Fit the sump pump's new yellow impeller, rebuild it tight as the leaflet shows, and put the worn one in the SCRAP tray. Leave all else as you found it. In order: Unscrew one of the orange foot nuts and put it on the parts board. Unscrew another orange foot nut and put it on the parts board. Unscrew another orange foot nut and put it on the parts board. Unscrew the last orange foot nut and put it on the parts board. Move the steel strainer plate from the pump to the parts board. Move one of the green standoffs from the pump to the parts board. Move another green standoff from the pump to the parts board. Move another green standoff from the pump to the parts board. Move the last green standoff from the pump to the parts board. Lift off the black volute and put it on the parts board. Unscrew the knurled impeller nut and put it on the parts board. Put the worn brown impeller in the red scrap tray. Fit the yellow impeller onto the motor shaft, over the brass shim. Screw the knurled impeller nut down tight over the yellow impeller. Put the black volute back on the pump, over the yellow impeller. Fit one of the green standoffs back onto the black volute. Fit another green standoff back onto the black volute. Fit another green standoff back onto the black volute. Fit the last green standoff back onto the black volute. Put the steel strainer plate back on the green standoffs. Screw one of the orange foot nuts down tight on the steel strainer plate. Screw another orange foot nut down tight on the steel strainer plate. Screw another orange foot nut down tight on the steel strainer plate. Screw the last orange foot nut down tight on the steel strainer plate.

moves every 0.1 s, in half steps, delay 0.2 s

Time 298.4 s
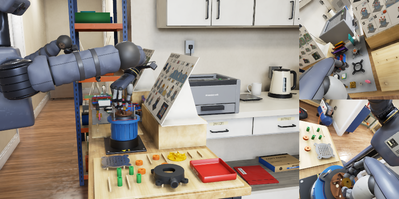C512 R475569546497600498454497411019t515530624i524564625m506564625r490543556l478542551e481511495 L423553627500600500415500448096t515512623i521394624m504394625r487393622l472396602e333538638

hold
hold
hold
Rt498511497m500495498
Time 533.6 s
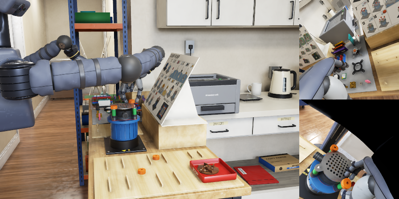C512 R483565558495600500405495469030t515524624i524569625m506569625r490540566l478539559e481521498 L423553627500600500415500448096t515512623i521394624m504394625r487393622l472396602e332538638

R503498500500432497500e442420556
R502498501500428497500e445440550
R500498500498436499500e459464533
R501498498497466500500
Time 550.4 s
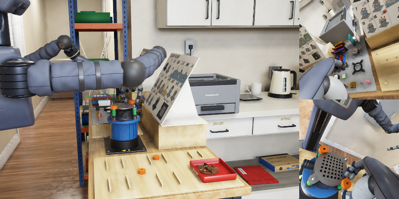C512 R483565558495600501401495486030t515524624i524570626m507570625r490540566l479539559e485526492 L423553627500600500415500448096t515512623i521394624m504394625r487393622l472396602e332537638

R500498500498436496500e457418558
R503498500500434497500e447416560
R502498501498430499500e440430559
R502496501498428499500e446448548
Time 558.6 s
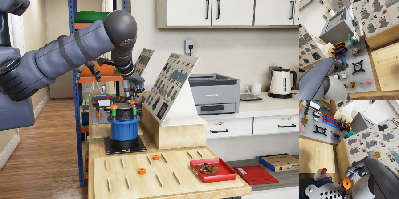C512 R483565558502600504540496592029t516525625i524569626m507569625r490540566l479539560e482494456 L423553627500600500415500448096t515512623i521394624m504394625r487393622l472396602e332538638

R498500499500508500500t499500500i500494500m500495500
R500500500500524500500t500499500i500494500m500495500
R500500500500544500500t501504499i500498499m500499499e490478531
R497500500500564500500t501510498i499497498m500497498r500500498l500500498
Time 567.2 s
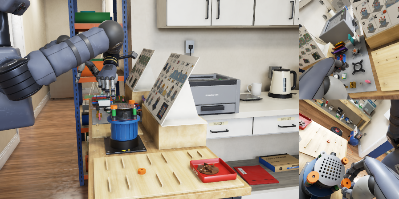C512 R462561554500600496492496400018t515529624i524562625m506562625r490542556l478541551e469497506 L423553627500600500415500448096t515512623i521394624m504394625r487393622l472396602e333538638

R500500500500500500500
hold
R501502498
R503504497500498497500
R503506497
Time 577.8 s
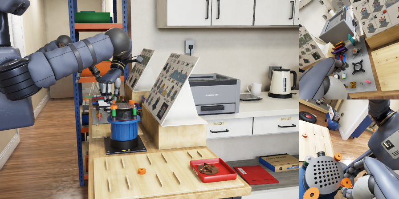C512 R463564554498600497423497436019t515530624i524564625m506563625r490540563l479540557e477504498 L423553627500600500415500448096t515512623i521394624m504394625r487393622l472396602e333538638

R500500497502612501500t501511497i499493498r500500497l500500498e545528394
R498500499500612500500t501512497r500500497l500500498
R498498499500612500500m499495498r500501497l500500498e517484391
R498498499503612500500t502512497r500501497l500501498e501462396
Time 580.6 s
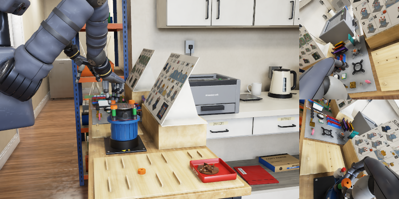C512 R463564553502600504555496583018t515530624i523563625m506563626r490543556l478542551e461467471 L423553627500600500415500448096t515512623i521394624m504394625r487393622l472396602e333538638

R499500504500610497500e537560584
R502500504498612499500e530568588
R502500504498612499500
R500500503498614499500
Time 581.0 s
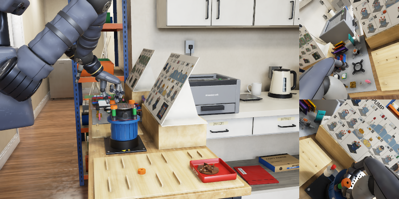C512 R463564553503600502598496522018t516530624i523563625m506563626r490543556l478542551e466476487 L423553627500600500415500448096t515512623i521394624m504394625r487393622l472396602e332538638

R499500504498614499500
R500500503498612499500e505558562
R502500501497612500500
R502500501497592500500e496530536
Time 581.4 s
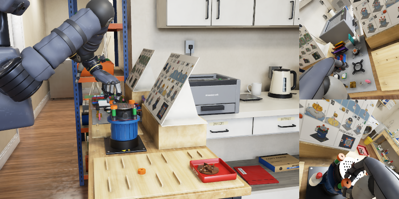C512 R463564554504600499574496432018t516530624i523564625m506563626r490543556l478542551e464484503 L423553627500600500415500448096t515512623i521394624m504394625r487393622l472396602e333538638

R500500503498546499500
Rt502512497
R500498500500502500500
hold
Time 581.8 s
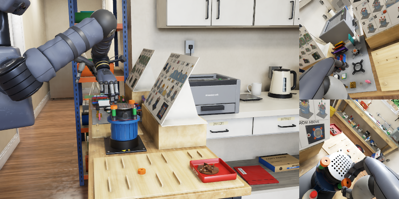C512 R463564554503600497540496408018t516530624i523564625m506563625r490543556l478542551e463488507 L423553627500600500415500448096t515512623i521394624m504394625r487393622l472396602e332538638

hold
R500500500500496500500t501507498i499496499m500497498
R500500500500492500500t500501500i500499500m500499500e507508498
R500500500499474502500t500498500i500501500m500501500e519518493
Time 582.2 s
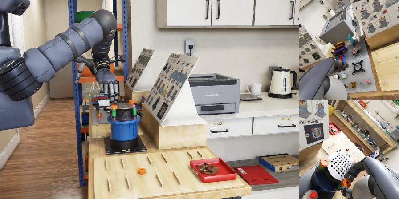C512 R463564554502600497540496409018t516530624i523564625m506563625r490543556l478542551e463488507 L423553627500600500415500448096t515512623i521394624m504394625r487393622l472396602e332538638

R500500500497452500500t500497500i500502500m500503500e524518484
R500500500500424500500t500496500i500503500m500504500
R500500500500400500500i500504500m500504500
R498498499500390500500t500498500i500502500m500504500r500499502l500499501
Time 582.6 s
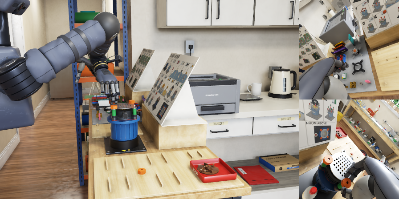C512 R463565554503600497563496423023t516527624i523566625m506565626r490543556l478542551e467490503 L423553627500600500415500448096t515512623i521394624m504394625r487393622l472396602e333538638

R500498497500388500500t499499500i500501500r500499504l501498503
R500500497500388500500t499499500i500501500l501497504
R501502498500388500500m501500500r500499506l501499505e539500405
R501500498500388500500
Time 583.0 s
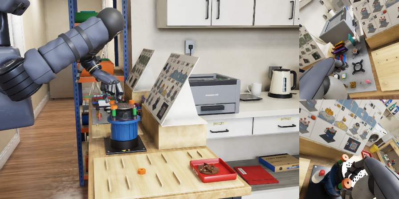C512 R463564554504600499600496495029t516525624i524569625m506570626r490541559l478540553e474488488 L423553627500600500415500448096t515512623i521394624m504394625r487393622l472396602e332538638

R500498497500390500500r500499505l500500503e539526383
R500500497500398500500r500500502
R501500498502404501500r500500502l500500502e522536406
R503500500500414503500
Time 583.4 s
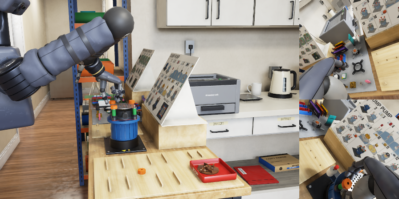C512 R462564554504600502570496571030t516524624i524570625m507570626r490540565l479539558e482493465 L423553627500600500415500448096t515512623i521394624m504394625r487393622l472396602e332538638

R504500501502426501500
R504500501502434501500
R503500500499438502500
R502500501499438502500e518550489
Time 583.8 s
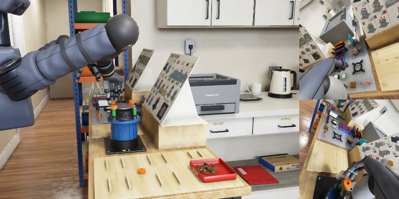C512 R462564554502600504515496599030t516524624i524570625m507570626r490540566l479539560e484499453 L423553627500600500415500448096t515512623i521394624m504394625r487393622l472396602e332538638

R502500501502436501500e524582499
R503502500500434500500e525598511
R504502498500426500500e519596527
R503502500499414502500
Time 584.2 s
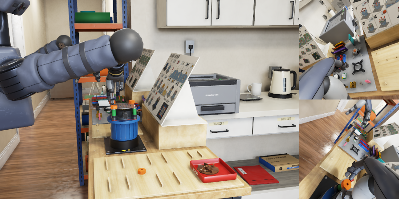C512 R463564554499600504461496592030t516524624i524570625m507570626r490540566l479539560e489514453 L423553627500600500415500448096t515512623i521394624m504394625r487393622l472396602e332538638

R500502503497402500500
R497500503498392499500
R499500502500388500500e489514609
R500500503498388499500
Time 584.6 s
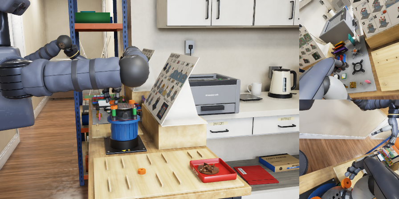C512 R463564554497600502415497553030t516524624i524570625m507570626r490540566l479539560e490526468 L423553627500600500415500448096t515512623i521394624m504394625r487393622l472396602e333538638

R499500502498388499500e471494614
R499500502498386499500e465468604 Le500498500
R499500502498386496500e458428587
R499500502500386494500e450404578
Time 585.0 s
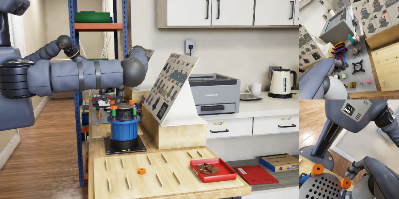C512 R463565554495600500404495471030t516524624i524570625m507570626r490540566l479539560e485525491 L423553627500600500415500448096t515512623i521394624m504394625r487393622l472396602e333538638

R500498500498386496500e443402564
R501498498498388496500e443412552
R503498500498406496500e459440530
R503498500498448499500
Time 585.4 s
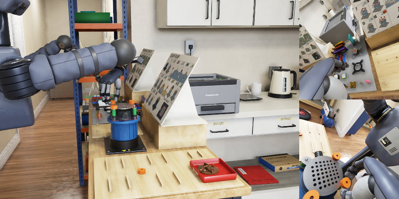C512 R462564554498600497460496408030t516524624i524570625m507570626r490540566l479539560e474505505 L423553627500600500415500448096t515512623i521394624m504394625r487393622l472396602e332538638

hold
hold
hold
R498500499t499504500i500495500m500494500
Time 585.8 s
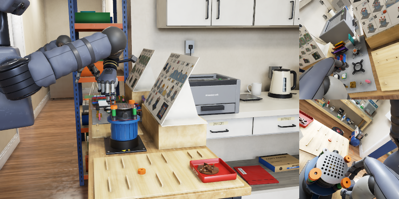C512 R463564554500600496492496400030t516524624i524570625m507570626r490540566l479539560e472502507 L423553627500600500415500448096t515512623i521394624m504394625r487393622l472396602e332538638

R498500499500502500500
R501500498500504500500t500504500i500495500m500494500
R501500498500510500500t500504500i500494500m500494500
R501500498500526500500t500499500i500494500m500499500e501496496
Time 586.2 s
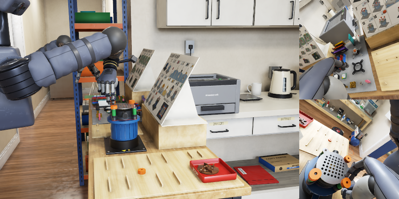C512 R463564554500600496491496400022t515528624i524566626m507564626r490540566l479539560e472503506 L423553627500600500415500448096t515512623i521394624m504394625r487393622l472396602e332538638

R502500501501548498500t501502499i500499499m500498499
R502500501501576498500t502508498i499498499m499496498r500500498l500500499
R500502500502600501500t502512497i499496498m499494497r500500497l501500497e528508461
R501500498502610501500t501508499
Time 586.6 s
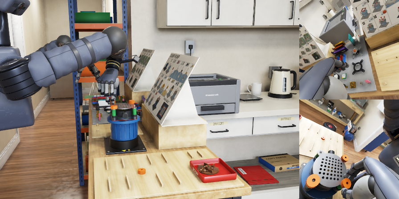C512 R463564554500600496464496407021t515528624i524563626m507563626r490540566l479539560e474504504 L423553627500600500415500448096t515512623i521394624m504394625r487393622l472396602e332538638

R501500498502612501500t500508498m500495498r500500497l501501497e546516421
R498500499502612501500t500509498i499495499m500494498r500500497e555540405
R501500498502612501500t501511497i499494499l500500498e549540392
R501500498502612501500r499500497l500500498
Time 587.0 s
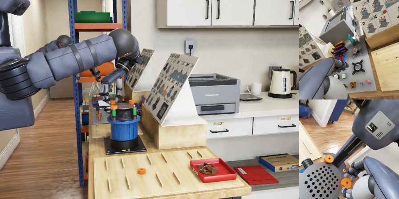C512 R463565554497600499404497474019t515529624i524563625m506562625r491540562l479540556e483508488 L423553627500600500415500448096t515512623i521394624m504394625r487393622l472396602e332538638

R498500499501612498500t501512497i499494498l500500498e516484388
R498500499501612498500r500501497l500501498e501460396
R498500499502610501500l500501498e487442410
R498500499502602501500r500501498l500501498
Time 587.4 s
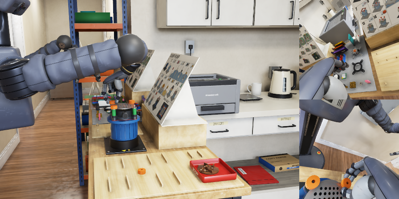C512 R463565554498600501411498546018t515529624i524562625m506562625r490540559l479540553e487506465 L423553627500600500415500448096t515512623i521394624m504394625r487393622l472396602e332538638

R498500499503592500500e456404468
R497500500501574498500
R497500500501546498500r500501499
R499500502500526500500
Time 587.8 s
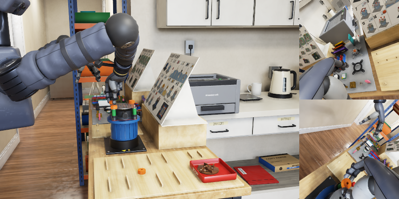C512 R463565554499600504466496594018t514529624i524562625m506562625r490541557l478541551e478486457 L423553627500600500415500448096t515512623i521394624m504394625r487393622l472396602e332538638

R500500500500520500500
R500500500500518497500
R499500502498518499500
R499500502498518499500
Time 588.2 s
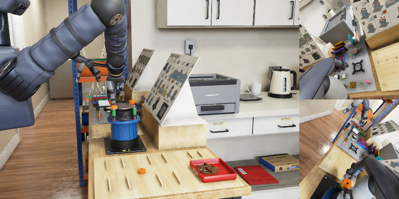C512 R463565554499600504487495599018t514529624i524562625m506562626r490542556l478541551e471476460 L423553627500600500415500448096t515512623i521394624m504394625r487393622l472396602e332538638

R500500500500518500500
R500500500500518500500t504512497i499496499r499501500
R498500499498520499500e461468525
R498500499498518499500e476482516
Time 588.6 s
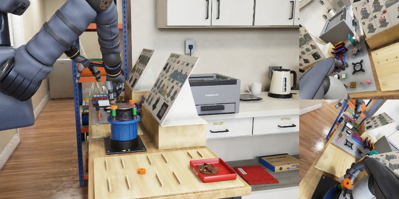C512 R463565554500600504503496600018t514529624i524562625m506562625r490542556l478541551e462467466 L423553627500600500415500448096t515512623i521394624m504394625r487393622l472396602e332538638

R500500500500518500500e484488510
R498500499500524500500e497498503
R497500500500534500500
R499500502501542498500
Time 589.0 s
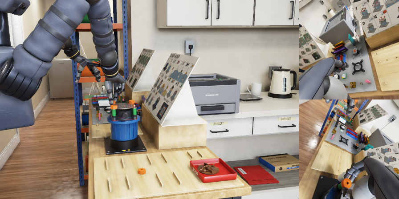C512 R463565553501600503515496599018t515529624i524563625m506562626r490543556l478541551e459464468 L423553627500600500415500448096t515512623i521394624m504394625r487393622l472396602e332538638

R499500502501544498500
R499500502501542498500
R499500502500550500500
R499500502500576500500
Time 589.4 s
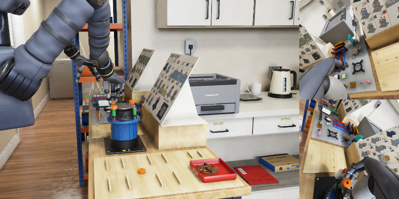C512 R463565553502600504544496589018t515529624i524563625m506563626r490543556l478541551e463468468 L423553627500600500415500448096t515512623i521394624m504394625r487393622l472396602e332538638

R500500503500598500500e493512576
R499500504500610500500e528552581
R500500503500614500500e538574585
R502500501500614500500
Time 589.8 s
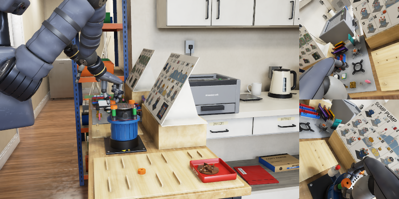C512 R463565554504600502588495548018t515529624i524563625m506563626r490543556l478541551e464472482 L423553627500600500415500448096t515512623i521394624m504394625r487393622l472396602e332538638

R499500502497614500500
R499500502497614500500
R499500502500612500500e494544563
R500500503500606500500i499494498m500493497e519566545
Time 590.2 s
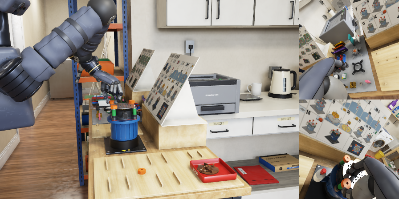C512 R463565554504600499589496455018t515529624i524563625m506563626r490543556l478541551e463481500 L423553627500600500415500448096t515512623i521394624m504394625r487393622l472396602e333538638

R500502500499598502500e507544535
R500502500499566502500e486506522
R499500502499526502500
hold
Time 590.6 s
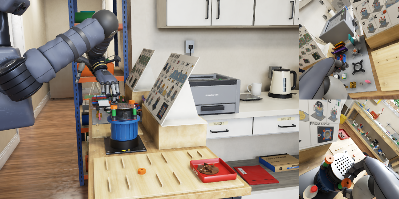C512 R463565554503600497544496410018t515529624i524562625m506562625r490543556l478541551e463488507 L424553627500600500415500448096t515512623i521394624m504394625r487393622l472396602e332538638

hold
R500500500500498500500t501509498m500494498
R500500500500492500500t500504499i499498499m500498499e510508495
R500500500500474500500t500499500i500501500m500501500e522518490
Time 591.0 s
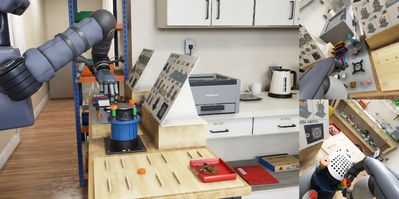C512 R463565554502600496540496408018t516530624i524563625m506563625r490543556l478541551e463488508 L423553627500600500415500448096t515512623i521394624m504394625r487393622l472396602e332538638

R500500500499454502500t500498500i500502500m500502500e525516482
R501500498499424502500t500497500i500503500m500503500
R500500500500400500500t500496500i500504500m500504500
R498498499500390500500t500496500
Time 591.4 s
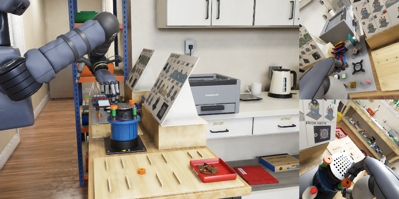C512 R463565554503600497563496422022t516528624i524565625m506565626r490543556l478541551e467490504 L423553627500600500415500448096t515512623i521394624m504394625r487393622l472396602e332538638

R500498497500388500500t500498500i500502500m500503500r500499502l500499501
R500500497500388500500r501497504l501497503
R501500498500388500500t499500500r500498506l501498505e540502403
R501500498500388500500r500499503
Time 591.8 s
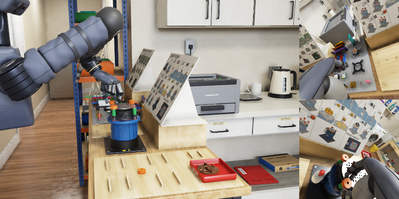C512 R463565554504600500600496495030t516524624i524569625m506569626r490542557l478541552e474487488 L423553627500600500415500448096t515512623i521394624m504394625r487393622l472396602e332538638

R500500497500390500500r500500502l500499503e540526385
R500500497500396500500r500500502l500500502
R501500498500404500500e522534406
R503500500500414503500r500500502l501500502
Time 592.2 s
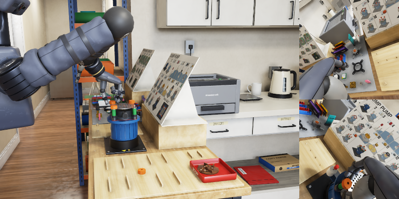C512 R462565554504600502570496571031t515524624i524569625m506569626r490540562l479538557e482492465 L423553627500600500415500448096t515512623i521394624m504394625r487393622l472396602e332537638

R504500501500428503500r500500502
R504500501502436501500r500500502l500500501
R503500500502436501500l500501501
R502500501500436503500e518552489
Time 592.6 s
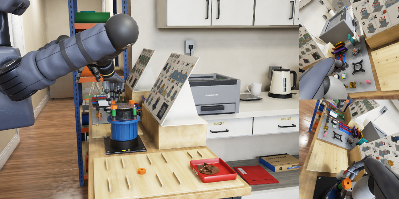C512 R463565554502600503515496599031t515524624i524569625m506569626r490540565l479538559e484498453 L423553627500600500415500448096t515512623i521394624m504394625r487393622l472396602e332538638

R502500501500436500500e524580499
R502502501500436500500e525598511
R503502500500426500500e519596530
R503502500498412499500
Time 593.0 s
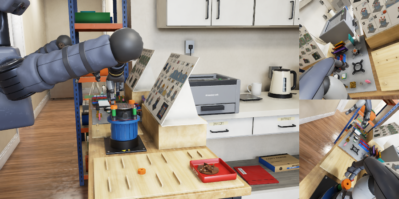C512 R463565554500600504468496595030t515524624i524569625m506569626r490540566l479539560e488514453 L423553627500600500415500448096t515512623i521394624m504394625r487393622l472396602e332538638

R500500500498402499500
R499500502500394500500
R500500503500388500500e490516604
R500500503498386499500
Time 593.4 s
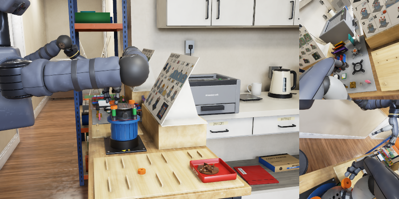C512 R463565553497600502415497553030t515524624i524569625m506569626r490540566l479539560e490526467 L423553627500600500415500448096t515512623i521394624m504394625r487393622l472396602e332538638

R499500502497386497500e471494614
R499502502497386497500e464470601
R499500502498386496500e458432590
R499500502498388496500e450410581
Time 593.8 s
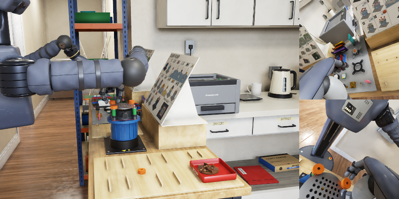C512 R463565554495600500405496471030t515524624i524569625m506569626r490540566l479539560e485525490 L423553627500600500415500448096t515512623i521394624m504394625r487393622l472396602e332537638

R500498500498388496500e444404566
R501498498498386496500e445412550
R501498498498404496500e457438532
R503500500498450499500
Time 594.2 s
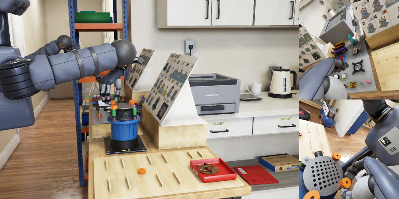C512 R462565554498600497460496409030t515524624i524569625m506569626r490540566l479539560e474506505 L423553627500600500415500448096t515512623i521394624m504394625r487393622l472396602e332538638

R503500500500486500500
hold
R501500498
Rt500504500i500495500m500494500
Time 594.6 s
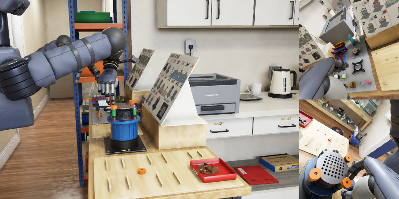C512 R463565554500600496492496400030t515524624i524569625m506569626r490540566l479539560e472503506 L423553627500600500415500448096t515512623i521394624m504394625r487393622l472396602e332538638

hold
R502500501500502500500t500504500i500495500m500494500
R503500500500504500500t500504500i500495500m500494500
R500500500500514500500t500504500i500499500m500499499
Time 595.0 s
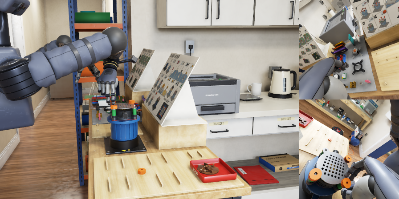C512 R463565554500600496492496400022t515527624i524565625m506564626r490540566l479539560e472503506 L423553627500600500415500448096t515512623i521394624m504394625r487393622l472396602e332538638

R500500500501532498500t501502499i499499499m500498498e504500495
R500500500501556498500t501507498i499497499m500496498r500500499l500500498
R501500498500584500500t501508498i499495499m500494498r500500497e519506474
R501500498502604501500l501500497
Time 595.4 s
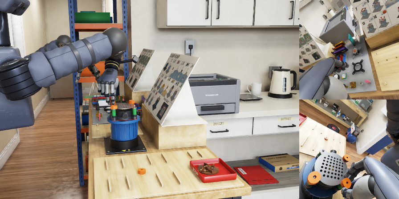C512 R463565554500600496474497404021t515529624i524564625m506564625r490540566l479539560e473503505 L423553627500600500415500448096t515512623i521394624m504394625r487393622l472396602e332538638

R501500498502612501500r500500497
R501500498502612501500t501509498i499495498r500500497l501501497
R501500498502612501500t502510497m500494498r500500497e549528402
R501500498502612501500t502511497i499494498r500500497l500500498e546536390
